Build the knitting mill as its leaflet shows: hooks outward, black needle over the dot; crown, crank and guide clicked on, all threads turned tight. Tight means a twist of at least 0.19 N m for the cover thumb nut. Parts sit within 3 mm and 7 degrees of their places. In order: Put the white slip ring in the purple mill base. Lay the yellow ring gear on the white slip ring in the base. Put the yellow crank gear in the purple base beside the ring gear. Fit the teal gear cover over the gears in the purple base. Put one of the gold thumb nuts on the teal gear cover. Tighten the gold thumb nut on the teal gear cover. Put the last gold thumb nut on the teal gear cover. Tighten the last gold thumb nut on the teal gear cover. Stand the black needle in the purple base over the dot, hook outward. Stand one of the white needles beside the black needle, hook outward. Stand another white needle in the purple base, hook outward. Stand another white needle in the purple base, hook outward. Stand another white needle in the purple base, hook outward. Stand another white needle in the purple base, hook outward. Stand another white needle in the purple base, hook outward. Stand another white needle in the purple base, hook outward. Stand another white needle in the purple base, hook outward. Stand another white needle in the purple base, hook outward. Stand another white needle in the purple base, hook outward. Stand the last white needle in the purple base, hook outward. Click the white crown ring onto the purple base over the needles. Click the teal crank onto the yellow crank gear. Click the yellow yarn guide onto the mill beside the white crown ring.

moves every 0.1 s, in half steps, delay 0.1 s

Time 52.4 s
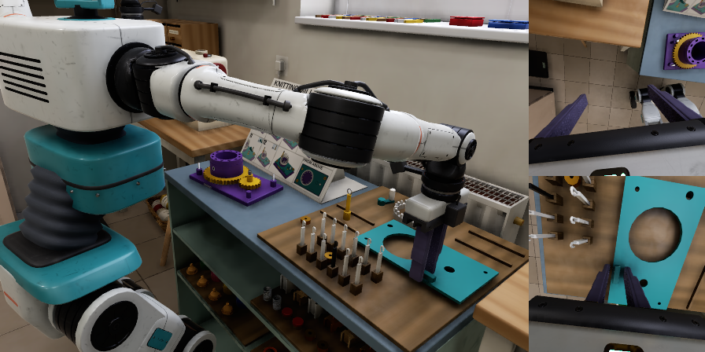C524 R576623406500600500581500558030e519534361 L402561566500600500578500438128e332488540

hold
R500500500500500500470
hold
hold
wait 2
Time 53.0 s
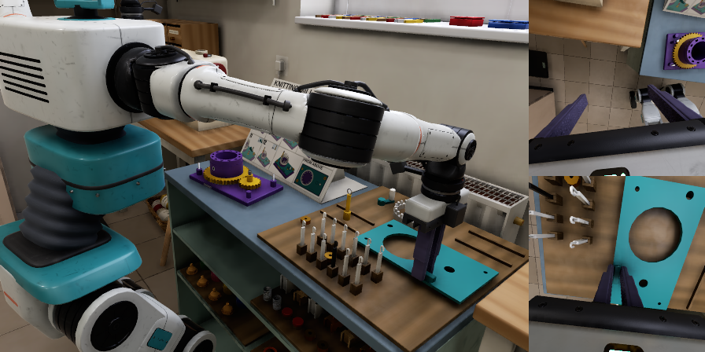C524 R576623406500600500581500558012e519534361 L402561566500600500578500438128e332488540

hold
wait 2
R500480500
R500456500
R500426502
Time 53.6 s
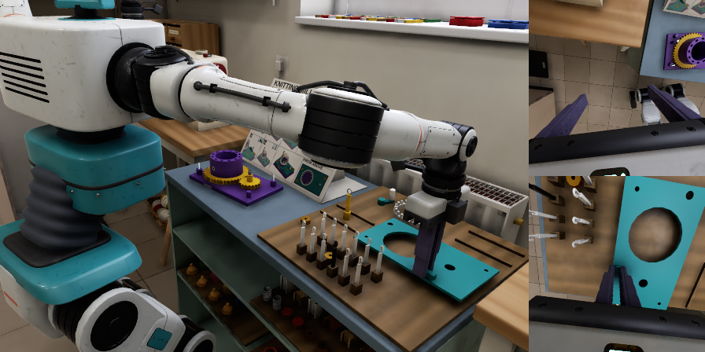C524 R576620406500600500581500558011e519534361 L402561566500600500578500438128e332488540

R497408505e490508489 Le500498500
R479422522
R458448541500498500500
R435474561500496500500
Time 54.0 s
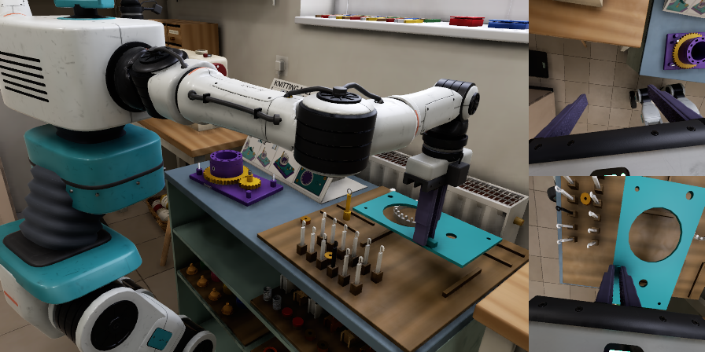C524 R572603409500600500581500558011e517535358 L402560566500600500578500438128e332487540

R419490578500496502500
R412498583500496502500
R412500585502494502500
R412500585502494502500
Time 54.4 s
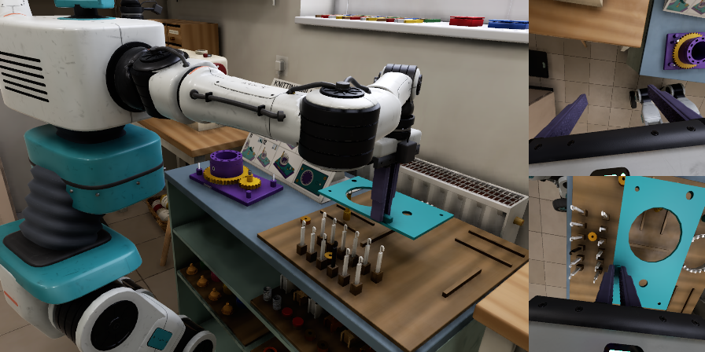C524 R555601425501600499579500561011e518534360 L402561566500600500578500438128e332487540

R410500585502496502500
R410500585502496502500
R412498585502496502500
R412498585502494502500e538472573 Le500500500
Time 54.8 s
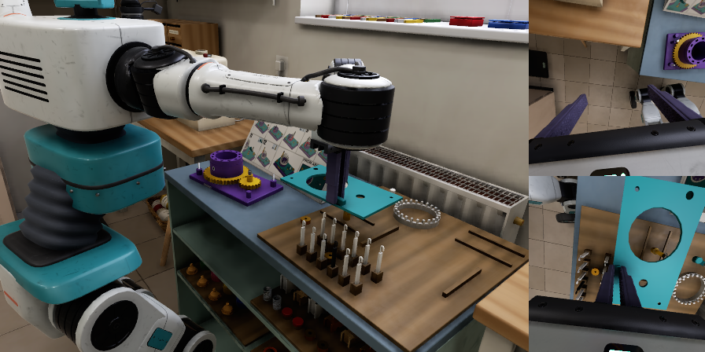C524 R535601444500600499577500563011e524531369 L402561566500600500578500438128e332487540

R412500585
R414498584502496500500
R412500583502494502500
R412500583e518474613
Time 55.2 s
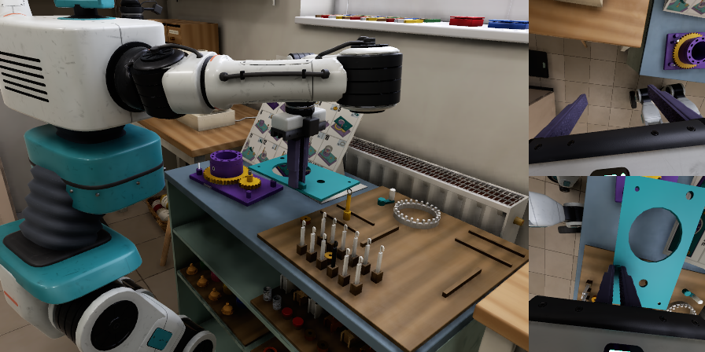C524 R516601463501600499575500566011e533525388 L402561566500600500578500438128e332487540

R412502585502496502500e509474620
R414504586502494500500
R414504584
R412504585502496502500
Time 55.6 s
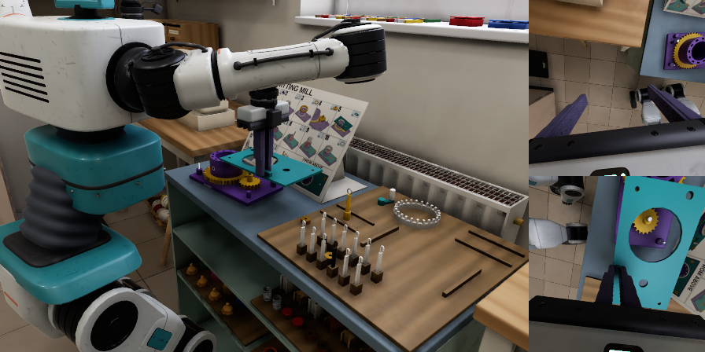C524 R496602481501600498573501569011e535520416 L402561566500600500578500438128e332487540

R414506584504494501500
R419512578e460500606
R432512567502496502500e459500587
R460508541
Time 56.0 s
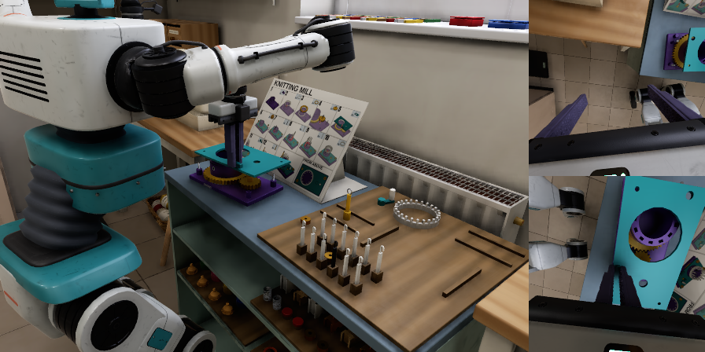C524 R478604499500600499570501571011e528520443 L402560566500600500578500438128e332487540

hold
hold
hold
hold
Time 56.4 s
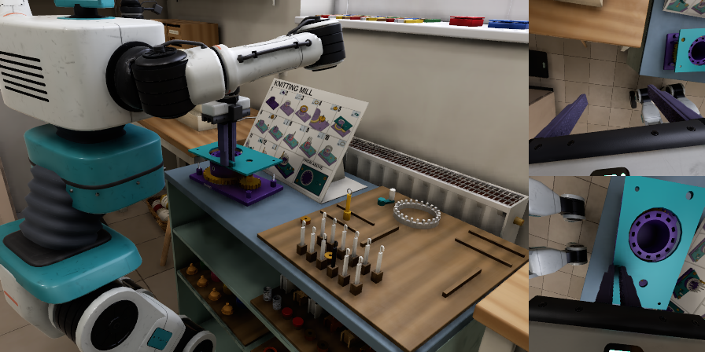C524 R475605502499600499570501572011e525521449 L402560566500600500578500438128e332487540

R502518502502500498500
R502534502
R500526500
R500512500
